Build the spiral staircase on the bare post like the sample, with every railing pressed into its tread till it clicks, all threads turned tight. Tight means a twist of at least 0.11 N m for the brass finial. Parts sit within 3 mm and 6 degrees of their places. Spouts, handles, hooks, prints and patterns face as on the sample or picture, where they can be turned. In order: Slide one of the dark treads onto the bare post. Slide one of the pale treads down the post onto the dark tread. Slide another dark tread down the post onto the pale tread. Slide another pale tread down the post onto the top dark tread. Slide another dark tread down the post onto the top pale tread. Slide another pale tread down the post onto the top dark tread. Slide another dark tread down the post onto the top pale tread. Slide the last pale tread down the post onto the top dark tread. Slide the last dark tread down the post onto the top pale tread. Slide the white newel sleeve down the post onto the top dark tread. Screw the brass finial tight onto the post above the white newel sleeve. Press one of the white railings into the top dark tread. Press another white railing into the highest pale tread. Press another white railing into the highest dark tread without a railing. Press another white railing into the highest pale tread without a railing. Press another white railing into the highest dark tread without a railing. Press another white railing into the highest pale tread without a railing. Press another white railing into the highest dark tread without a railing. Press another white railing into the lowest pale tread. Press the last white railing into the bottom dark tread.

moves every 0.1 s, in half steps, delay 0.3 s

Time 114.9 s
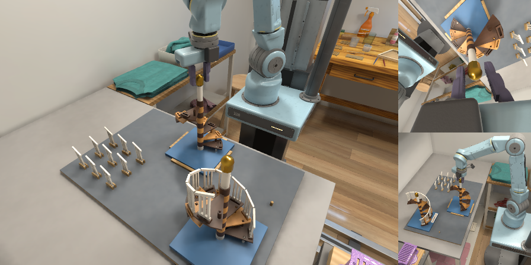C540 R502573397500600500426500432032e544490459

R494500500498452501500
R496500499500474500500
hold
hold
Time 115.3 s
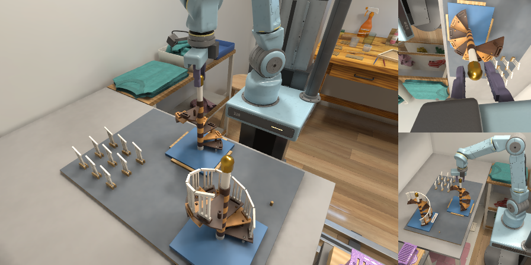C540 R500573398500600500477500403032e543490460

hold
R499500496
R500500494498500501468
R500502494
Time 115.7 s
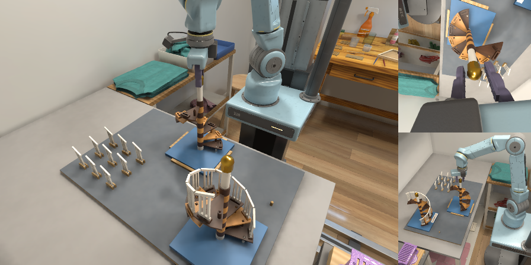C540 R499573398499600500485500401032e543490460

hold
hold
R500500500
hold
